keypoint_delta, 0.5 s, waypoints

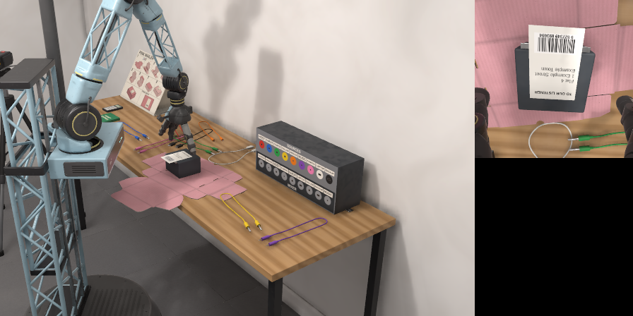R -241 973 2256, 4 100 3, -58 0 81, 152, tips 0 -92 176, 30 124 158, 0 90 178, -30 125 157. Base. Camera 1112, 0 42 91, 100 0 0

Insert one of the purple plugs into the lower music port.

R528471456468500511537499491t500517499i500501500m500481500r500500500 B500500500
